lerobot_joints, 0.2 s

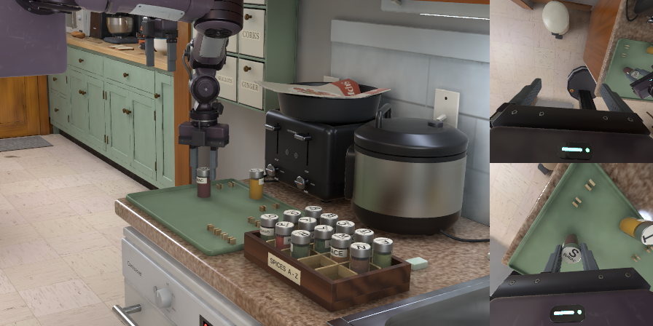R joints 81 13 -110 79 -67 -5 114, 477 -35 63, 0 0 -100, 67 -74 0, 33. L joints 124 41 -126 98 -74 23 142, 510 243 291, 0 0 -100, 0 -100 0, 110. Torso joints 931. Base. Camera -370 -1468 527, 54 80 -25, 83 -55 1
{"right_j1.pos": 81.4, "right_j2.pos": 13.4, "right_j3.pos": -109.7, "right_j4.pos": 79.4, "right_j5.pos": -66.9, "right_j6.pos": -4.5, "right_j7.pos": 114.3, "right_grip.pos": 30, "left_j1.pos": 124.2, "left_j2.pos": 40.9, "left_j3.pos": -126.5, "left_j4.pos": 97.8, "left_j5.pos": -74.0, "left_j6.pos": 23.0, "left_j7.pos": 142.0, "left_grip.pos": 100, "t1.pos": 931.3, "forward.pos": 0.0, "left.pos": 0.0, "turn_left.pos": 0.0}

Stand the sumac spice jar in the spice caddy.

{"right_j1.pos": 83.7, "right_j2.pos": 14.4, "right_j3.pos": -108.9, "right_j4.pos": 81.9, "right_j5.pos": -68.8, "right_j6.pos": -3.5, "right_j7.pos": 115.6, "right_grip.pos": 20, "left_j1.pos": 123.9, "left_j2.pos": 41.0, "left_j3.pos": -126.6, "left_j4.pos": 98.0, "left_j5.pos": -73.7, "left_j6.pos": 22.7, "left_j7.pos": 142.2, "left_grip.pos": 100, "t1.pos": 934.4, "forward.pos": 0.1, "left.pos": -0.1, "turn_left.pos": 0.0}
